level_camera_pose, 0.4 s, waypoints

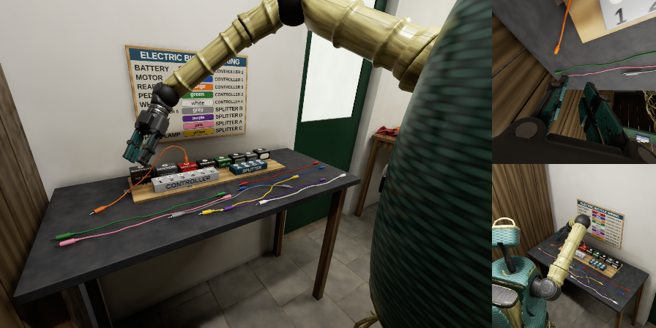R -327 240 632, -26 75 -61, 96 16 -21, 30. Base. Camera 408, 1 37 93, 100 -3 0
R418560408474575439596516479030 B500500500

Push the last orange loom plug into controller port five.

R392577399459548422589503455030
